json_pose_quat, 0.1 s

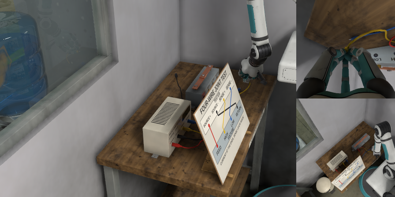R 361 -209 92, 32 -50 -81, 93 1 36, 2, tips 0 -12 147, 16 1 148, 3 3 143, -7 8 146, -9 -4 146. Base. Camera -12 1611 1069, 38 -77 -51, -91 -42 -5
{"arm": {"position": [0.361, -0.209, 0.092], "rotation": [0.305, 0.701, 0.642, -0.053], "gripper": 0.002, "thumb": [0.000, -0.012, 0.147], "index": [0.016, 0.001, 0.148], "middle": [0.003, 0.003, 0.143], "ring": [-0.007, 0.008, 0.146], "little": [-0.009, -0.004, 0.146]}, "base": [0.000, 0.000, 0.000]}

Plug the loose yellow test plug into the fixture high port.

{"arm": {"position": [0.370, -0.188, 0.089], "rotation": [0.295, 0.658, 0.692, -0.027], "gripper": 0.000, "thumb": [0.000, -0.003, 0.142], "index": [-0.001, 0.001, 0.139], "middle": [-0.001, -0.001, 0.140], "ring": [0.000, -0.001, 0.139], "little": [0.002, 0.001, 0.139]}}
